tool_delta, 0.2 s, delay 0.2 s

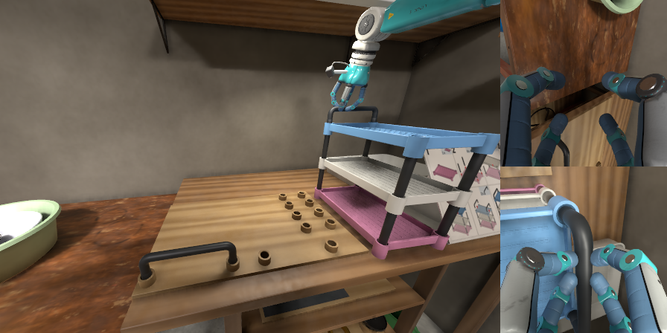R 317 -1 608, -4 93 37, 60 -28 75, 20, tips 0 -16 121, 17 0 122, 0 17 122, -17 0 122. L -439 156 126, -18 73 66, -82 -49 31, 50, tips 0 32 123, 31 0 123, 0 -32 124, -32 0 123. Base. Head -21 20. Camera 351, 0 34 94, 100 0 0

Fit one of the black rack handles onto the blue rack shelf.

R501501494500500500527t500486503i512500501m500512501r488500501 L500500500t500499500i500500500m500500500r500500500 B500500500 E500500
